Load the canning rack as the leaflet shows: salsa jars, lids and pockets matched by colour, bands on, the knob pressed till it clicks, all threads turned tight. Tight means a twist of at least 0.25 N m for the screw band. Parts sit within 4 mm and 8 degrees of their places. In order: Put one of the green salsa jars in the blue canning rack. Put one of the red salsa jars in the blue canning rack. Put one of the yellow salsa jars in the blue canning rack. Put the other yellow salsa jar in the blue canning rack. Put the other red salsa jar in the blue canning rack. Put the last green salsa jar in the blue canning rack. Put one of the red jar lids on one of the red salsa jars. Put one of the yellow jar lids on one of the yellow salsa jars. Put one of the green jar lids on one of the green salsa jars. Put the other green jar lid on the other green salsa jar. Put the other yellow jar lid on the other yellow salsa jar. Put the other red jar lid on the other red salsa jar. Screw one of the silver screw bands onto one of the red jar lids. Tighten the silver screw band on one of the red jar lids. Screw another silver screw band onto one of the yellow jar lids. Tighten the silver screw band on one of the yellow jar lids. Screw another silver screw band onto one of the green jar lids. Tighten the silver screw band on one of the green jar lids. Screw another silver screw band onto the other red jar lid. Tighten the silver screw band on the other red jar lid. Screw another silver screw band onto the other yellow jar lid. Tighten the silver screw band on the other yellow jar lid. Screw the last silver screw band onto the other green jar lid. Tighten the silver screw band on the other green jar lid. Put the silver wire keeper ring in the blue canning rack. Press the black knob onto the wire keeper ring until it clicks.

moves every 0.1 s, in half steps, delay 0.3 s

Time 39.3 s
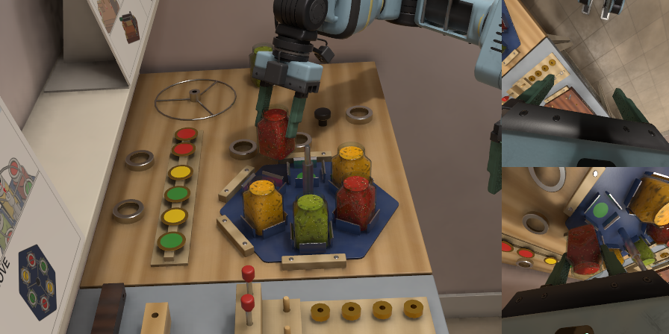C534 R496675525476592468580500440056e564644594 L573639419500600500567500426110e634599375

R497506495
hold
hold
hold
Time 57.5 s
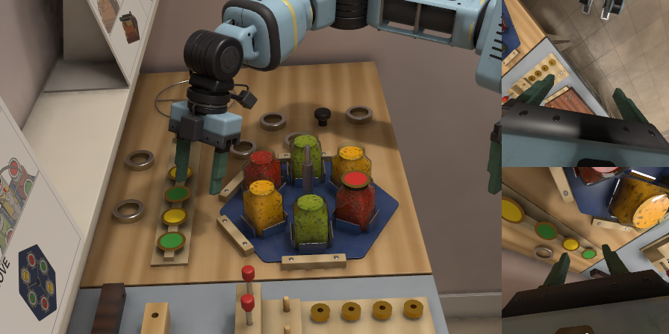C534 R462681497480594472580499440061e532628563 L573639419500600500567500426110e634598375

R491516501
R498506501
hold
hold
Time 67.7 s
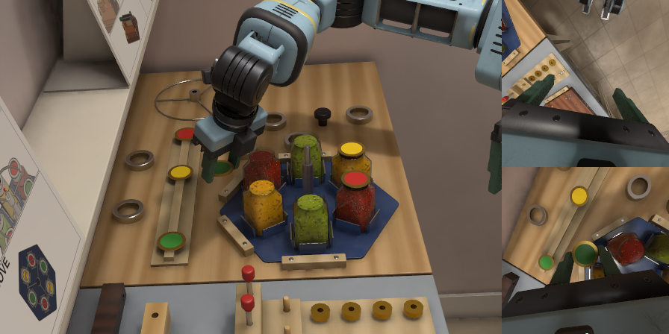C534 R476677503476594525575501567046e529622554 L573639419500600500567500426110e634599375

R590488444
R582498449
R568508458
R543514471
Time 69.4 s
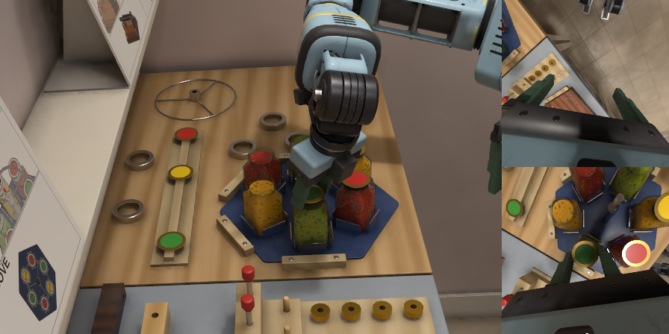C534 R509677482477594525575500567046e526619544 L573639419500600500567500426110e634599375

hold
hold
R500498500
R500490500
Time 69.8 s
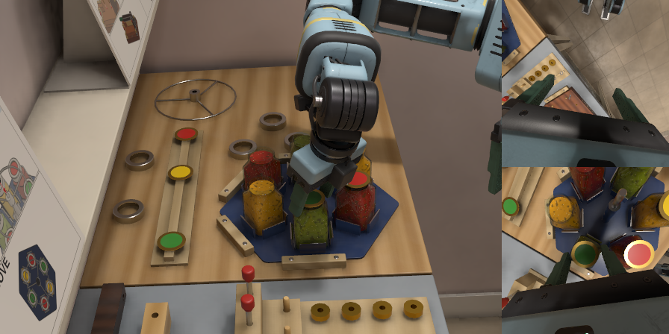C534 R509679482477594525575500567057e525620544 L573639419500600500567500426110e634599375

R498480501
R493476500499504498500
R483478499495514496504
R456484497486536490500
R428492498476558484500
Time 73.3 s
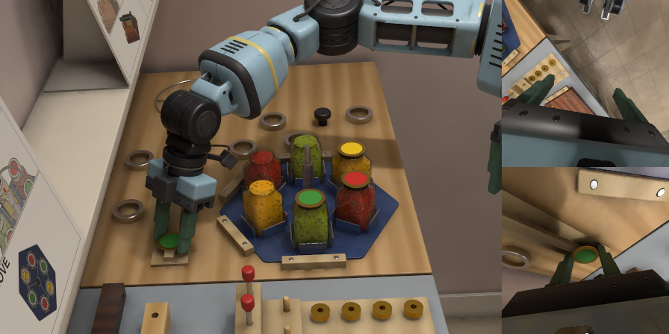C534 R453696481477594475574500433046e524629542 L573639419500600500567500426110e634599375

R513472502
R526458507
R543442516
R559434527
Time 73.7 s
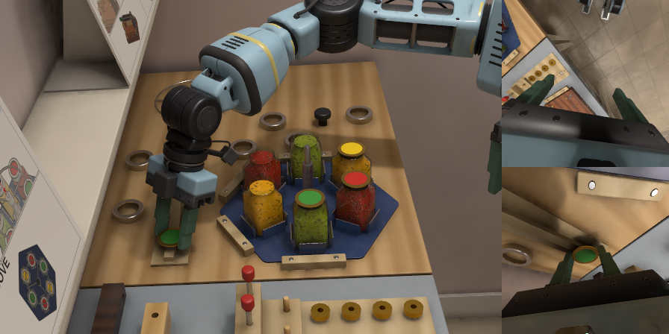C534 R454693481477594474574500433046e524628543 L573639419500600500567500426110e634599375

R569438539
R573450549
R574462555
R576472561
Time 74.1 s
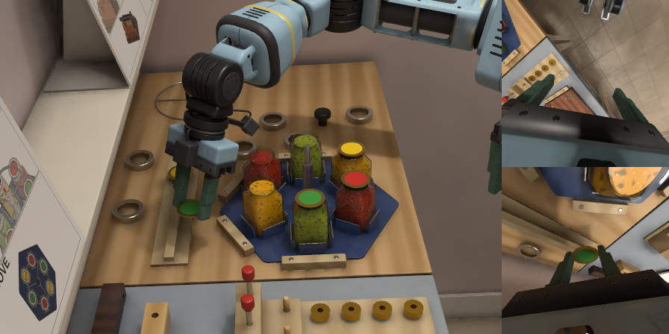C534 R464681485476594474574500432046e528624553 L573639419500600500567500426110e634599375

R576480566
R576488568
R575494571
R573498572e563552560
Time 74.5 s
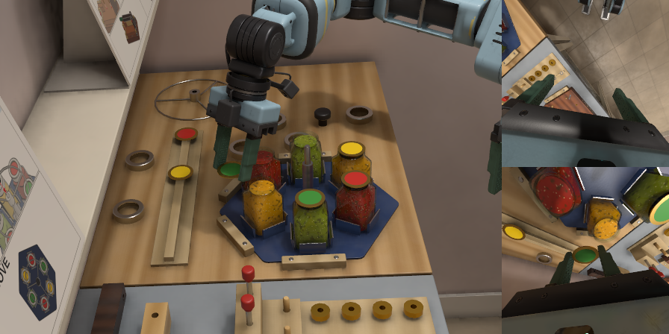C534 R481673497476594474574500433046e538627571 L573639419500600500567500426110e634599375

R574502574
R568506571
R558508563
R544508548
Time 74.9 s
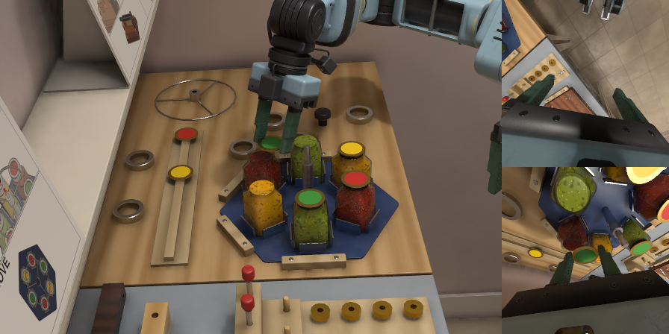C534 R498672512476594474574500433046e551639586 L573639419500600500567500426110e634599375

R527506528
R513504513
hold
R501500502502500499500
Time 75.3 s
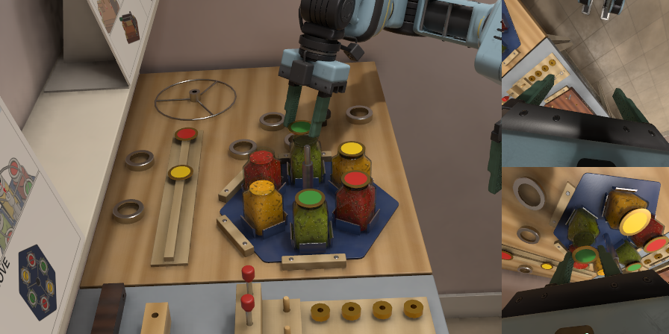C534 R510673524476594474574500433046e566650594 L573639419500600500567500426110e634599375

hold
hold
R499512498
R499524498
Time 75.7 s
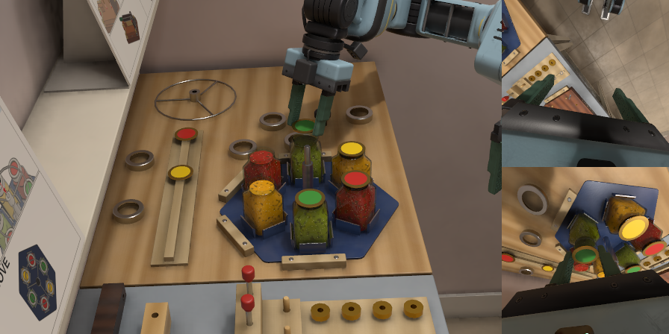C534 R511673525477594475574500433046e567651594 L573639419500600500567500426110e634599375

R500526500
R500520500
R500514500
R500508500500500500511
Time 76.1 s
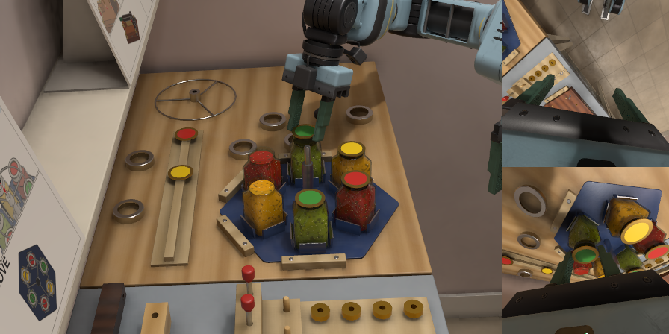C534 R511676525477594475574500433046e568652595 L573639419500600500567500426110e634599375

R500504500
hold
hold
R500498500
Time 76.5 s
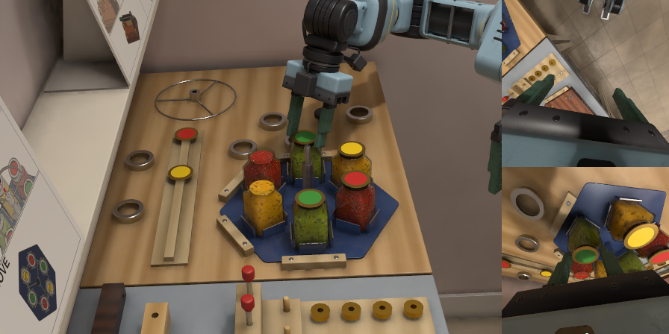C534 R511679525477594475574500433057e569652595 L573639419500600500567500426110e634599375

R500490500
R500480500
R499476498
R494476499500500500504
R475468501
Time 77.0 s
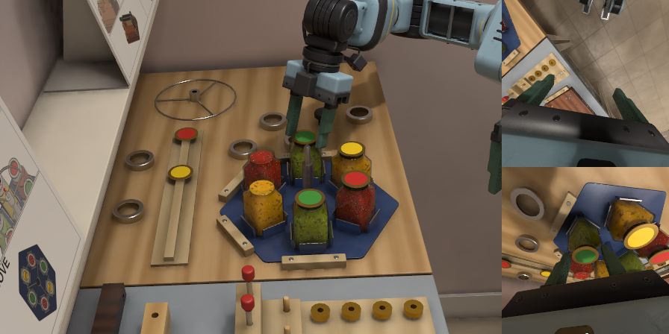C534 R511678525477594475574500433057e569652595 L573639419500600500567500426110e634599375

R453462504
R427478503
R409498505
R403514506
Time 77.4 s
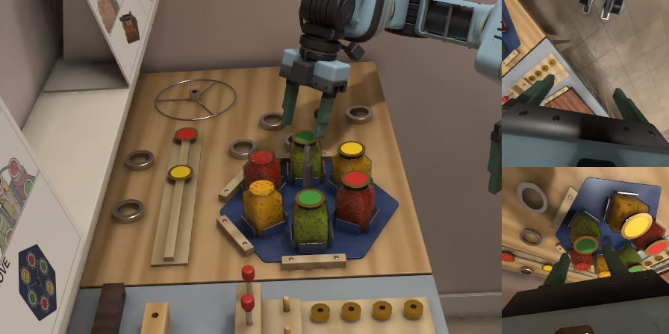C534 R508672525477594475574500433061e566650594 L573639419500600500567500426110e634599375

R404524505
R404532505
R407538506
R410544507
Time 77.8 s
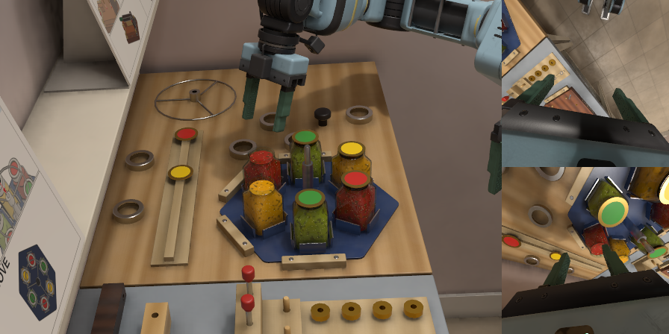C534 R490671526477594475574500433061e556644589 L573639419500600500567500426110e634599375

R413546505
R420548505
R432548505
R453540504
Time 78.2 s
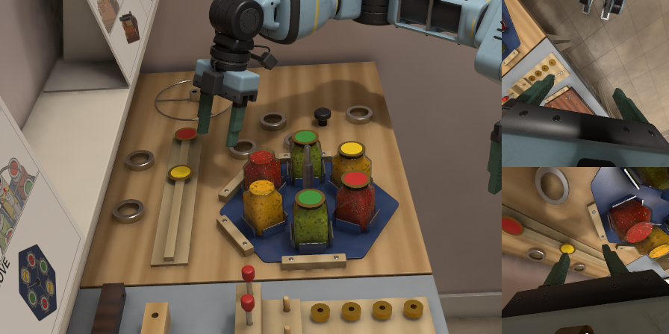C534 R469678528478594475574499433061e546636581 L573639419500600500567500426110e634599375

R475526501
R491514501
hold
hold
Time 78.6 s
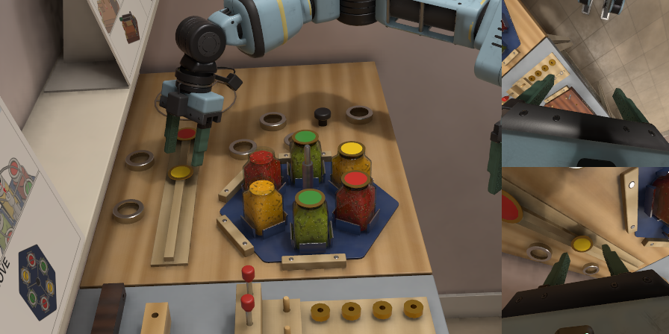C534 R454688529477594475574500433061e538630572 L573639419500600500567500426110e634599375

hold
R499510498
R499520498
R499528498
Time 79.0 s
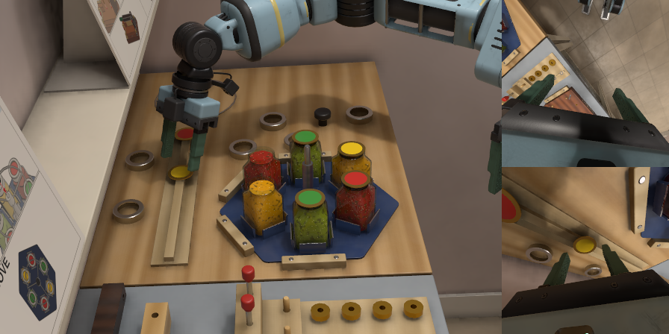C534 R453690529477594475574500433061e537630571 L573639419500600500567500426110e634599375

R500528500
R500522500
R500512500
hold
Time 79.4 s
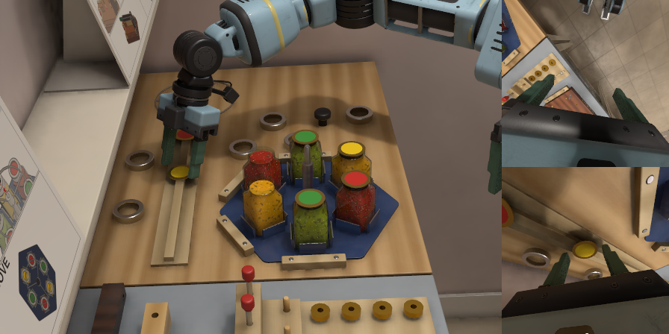C534 R453694529477594475574500433061e536630570 L573639419500600500567500426110e634599375

hold
R500500500500500500484
hold
hold
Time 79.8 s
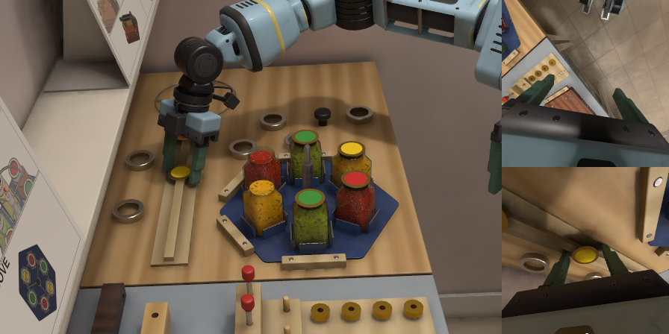C534 R453697529477594475574500433061e536631569 L573639419500600500567500426110e634599375

R500500500500500500497
R500498500
R500494500
R503486501500500500496
R511474498500500500509
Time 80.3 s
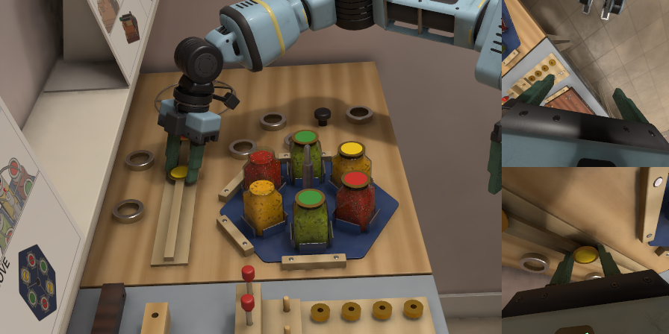C534 R453697529477594475574500433046e536631569 L573639419500600500567500426110e634599375

R522464493
R539448480
R555436468
R563436454
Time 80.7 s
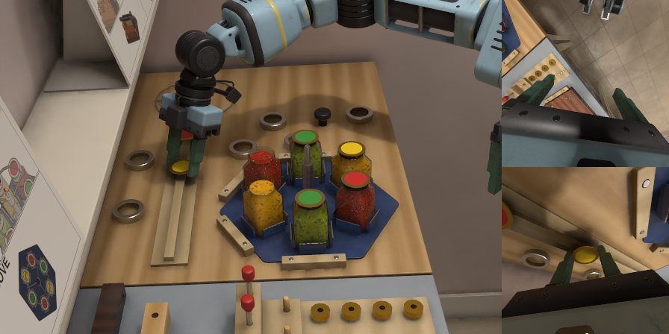C534 R455692528477594475574500433046e537631571 L573639419500600500567500426110e634599375

R567444442
R568454434
R567462430
R568470424
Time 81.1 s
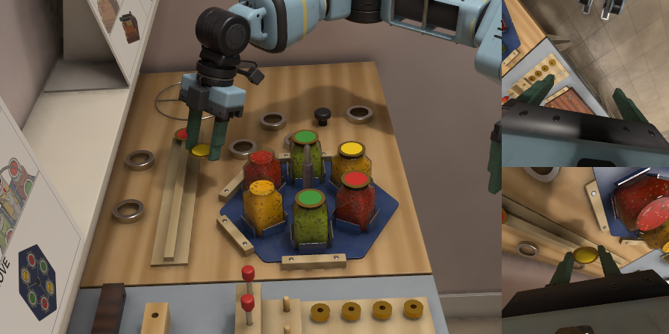C534 R467679520476594475574501433046e542632577 L573639419500600500567500426110e634599375

R567478423
R562492429
R550504441e488492484 Le500498500
R531514462
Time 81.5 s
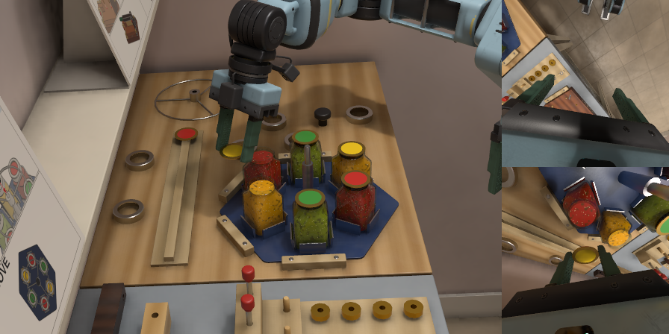C534 R482671504476594475574501433046e542631577 L573639419500600500567500426110e634599375

R514518484
R504510495
hold
R500500500
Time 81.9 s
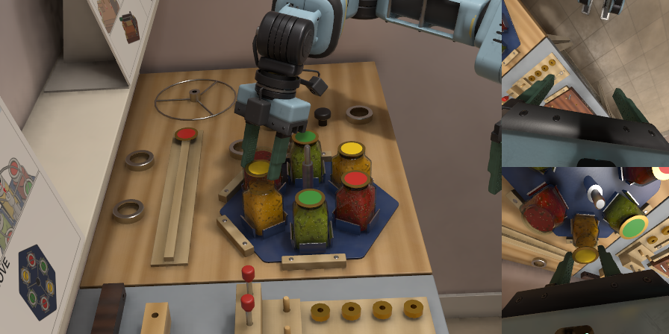C534 R491672493477594475574501433046e540629574 L573639419500600500567500426110e634598375

hold
R500502500
R498512501
R497524499
R497526499
R498520501
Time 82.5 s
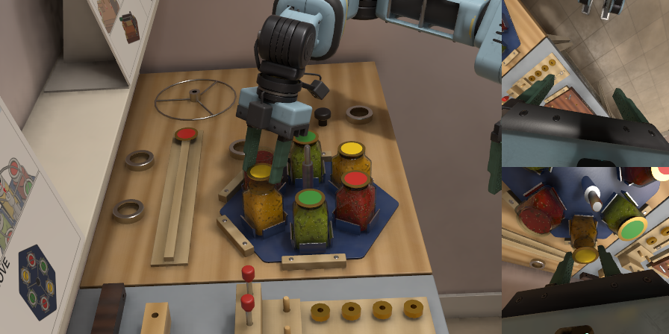C534 R491673493477594475574500433046e539629574 L573639419500600500567500426110e634598375

R500514500
R500510500500500500511
hold
hold
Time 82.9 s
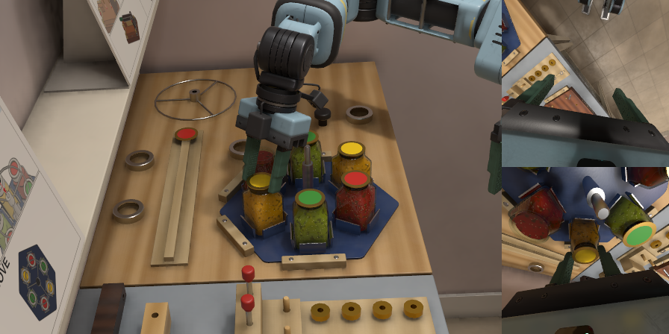C534 R491678493477594475574500433046e540630574 L573639419500600500567500426110e634598375

hold
R500498500
R500488500
R500480500
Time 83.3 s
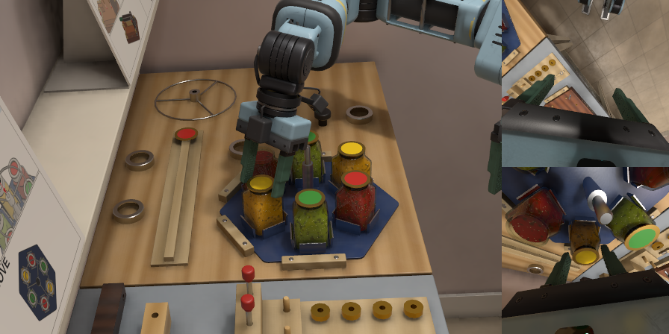C534 R491679493477594475574500433057e540630574 L573639419500600500567500426110e634598375

R499474503
R496472509500500500504
R483466537
R469464564
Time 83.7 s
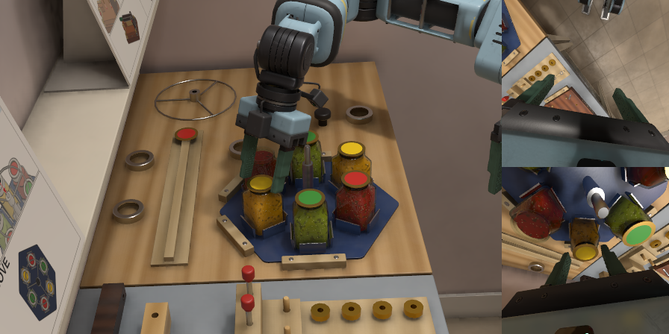C534 R491677493477594475574500433057e540630574 L573639419500600500567500426110e634598375

R459478582
R454496592
R450510594
R450516594500500500500
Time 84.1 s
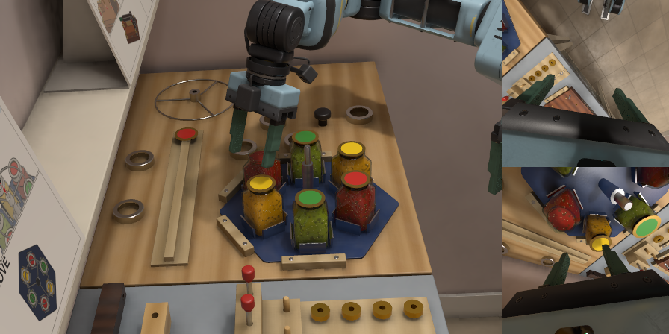C534 R486669503477594475574500433061e542631577 L573639419500600500567500426110e634598375

R452520593
R452524593
R452528589
R451532587
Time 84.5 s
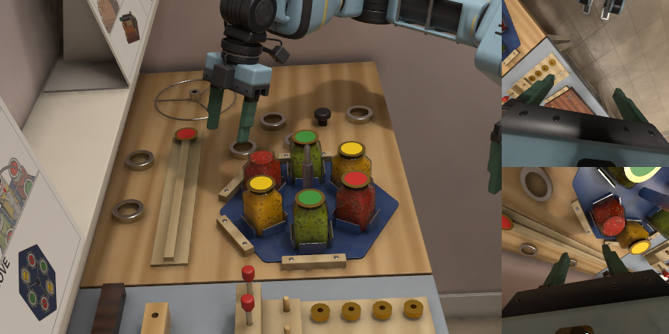C534 R475672524477594474574500433061e547636582 L573639419500600500567500426110e634598375

R452534586
R452538586
R452542577
R454542566
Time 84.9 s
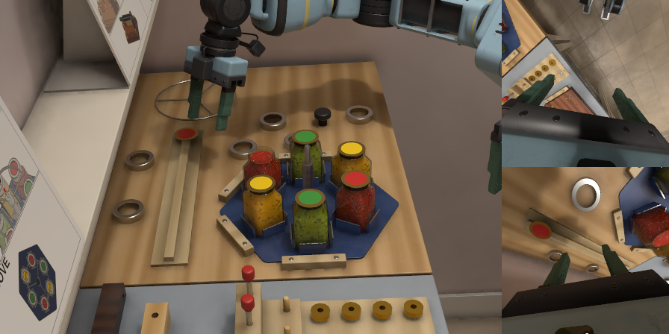C534 R465678544477594474574499433061e549639584 L573639419500600500567500426110e634598375

R465534543
R480524522
R491512508
R497504502
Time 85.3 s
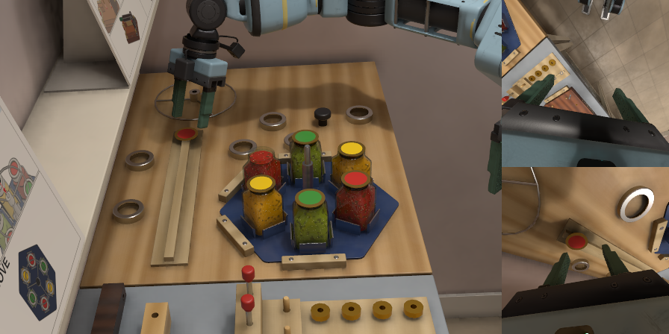C534 R455687560477594474574499433061e545635580 L573639419500600500567500426110e634598375

hold
hold
R501510497
R501522497
R501528497
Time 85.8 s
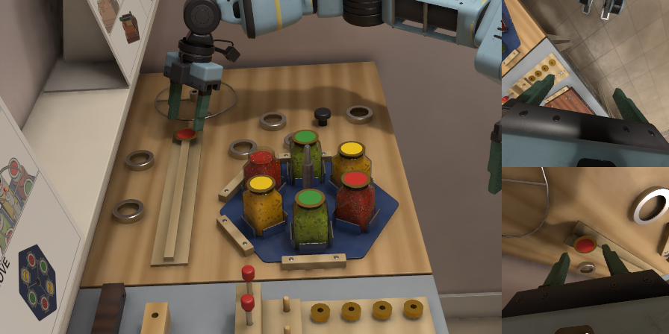C534 R454690562477594474574500433061e543634578 L573639419500600500567500426110e634598375

R499528498
R500520500
R500510500
hold
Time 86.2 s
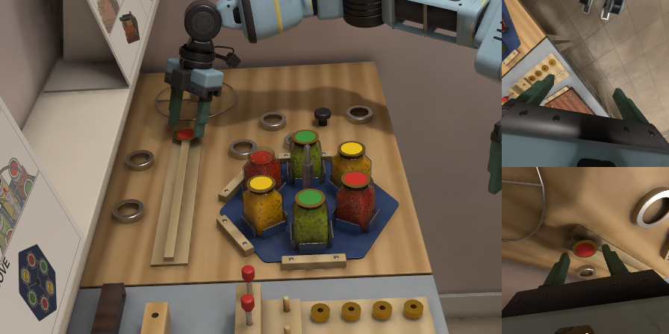C534 R454694561477594474574500433061e543634578 L573639419500600500567500426110e634598375

hold
R500500500500500500484
hold
hold
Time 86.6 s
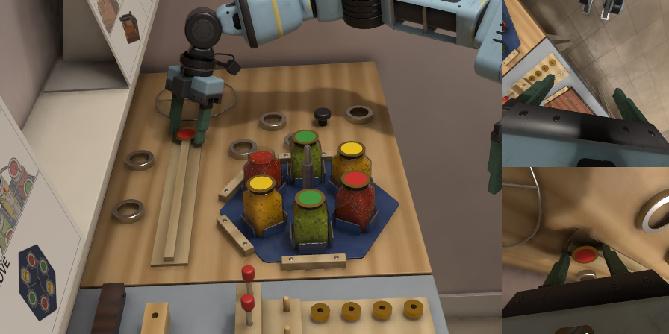C534 R454697561477594474574500433061e542634577 L573639419500600500567500426110e634598375

R500500500500500500497
hold
R500494500
R503486501500500500496
R511478498500500500509
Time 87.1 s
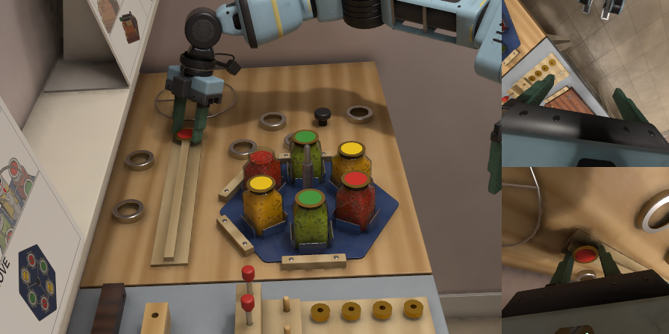C534 R454697561477594474574500433045e542634577 L573639419500600500567500426110e634598375

R519470493
R534454479
R548440463
R556440451
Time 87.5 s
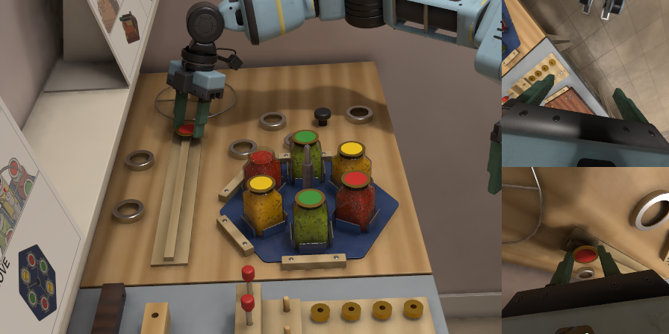C534 R455693561477594474574500433046e544635579 L573639419500600500567500426110e634598375

R559448440
R558456431
R557462425e510502508
R557470422
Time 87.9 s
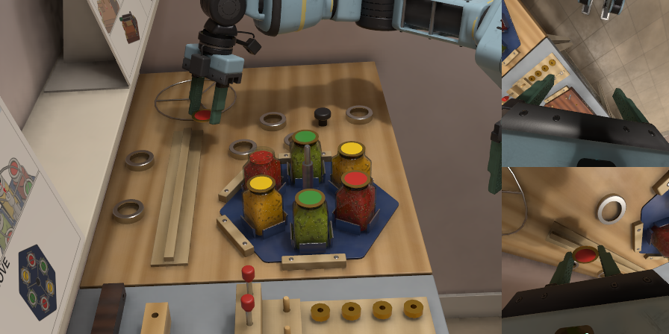C534 R466681552476594475574501433046e551641585 L573639419500600500567500426110e634598375

R557476417
R556480416
R554488417
R550500424
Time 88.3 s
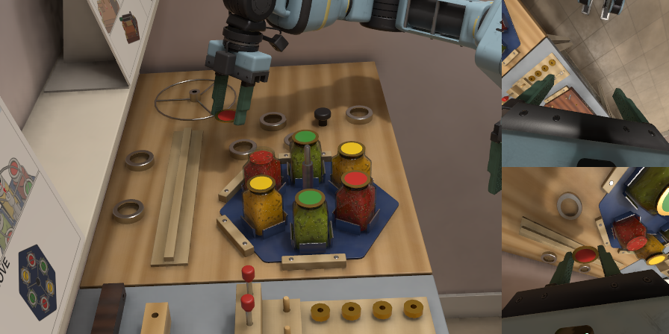C534 R478673535476594475574501433046e554644587 L573639419500600500567500426110e634598375

R541510437
R525514461
R511514484
hold
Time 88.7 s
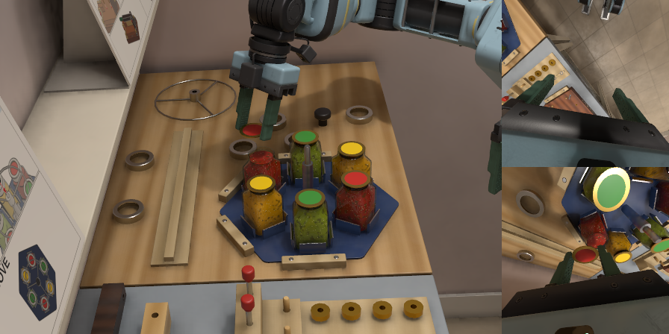C534 R489671518476594475574501433046e552642586 L573639419500600500567500426110e634598375

R500502500
hold
hold
R499512498
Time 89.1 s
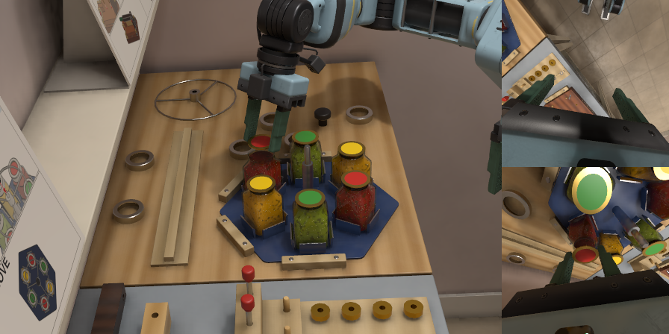C534 R491673514477594474574500433046e551642585 L573639419500600500567500426110e634598375

R498524497
R499524498
R500520500
R500518500
R498510501500500500511
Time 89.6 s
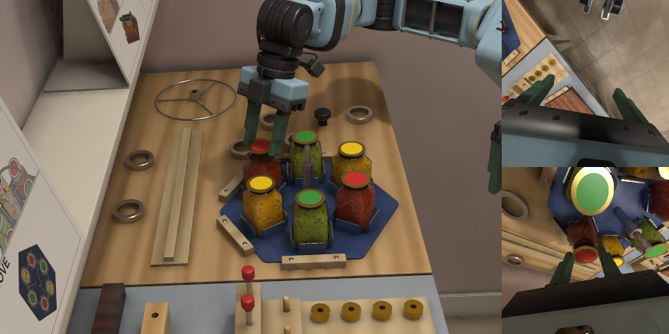C534 R491676514477594474574500433046e551642585 L573639419500600500567500426110e634598375

hold
R500504500
hold
R500498500
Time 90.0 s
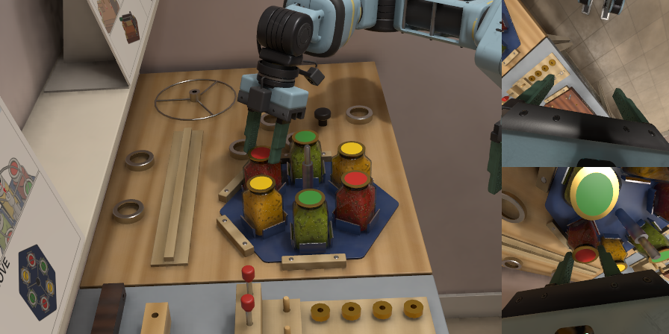C534 R491679514477594474574500433046e552642586 L573639419500600500567500426110e634598375

R500490500
R500480500
R500476500
R495476503500502500511
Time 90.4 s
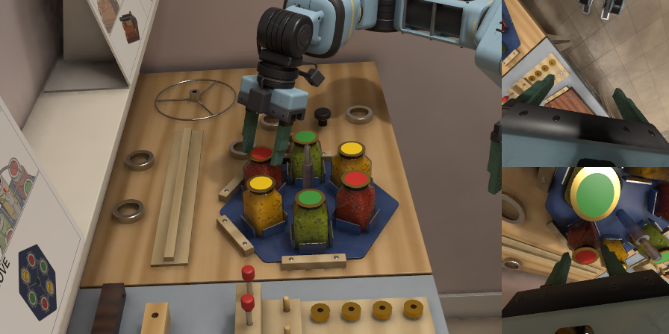C534 R491679514477594475574500433057e552642586 L573639419500600500567500426110e634598375

R475472513498514501500
R452472525498526501500
R432490538500538500500
R417510545500546500500
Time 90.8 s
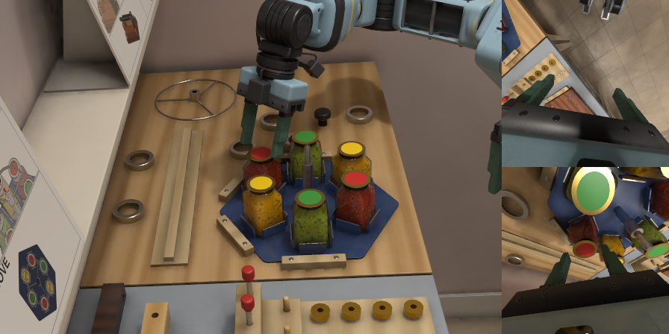C534 R491674514477594475574500432065e551642585 L573639419500600500567500426110e634598375

R412524548499546503500
R414532547499546503500
R416540547499546503500
R415542546499546503500
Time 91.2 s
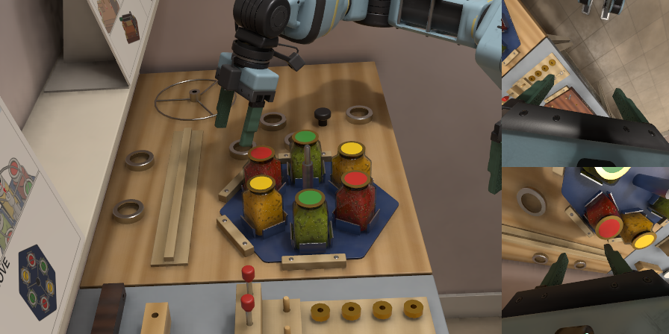C534 R477672522471594481553499415068e548638583 L573639419500600500567500426110e634598375

R417544545499546503500
R420546542500544504500e462474451 Le498500501
R426546539501540502500e460480443
R432542535501536502500e461488437
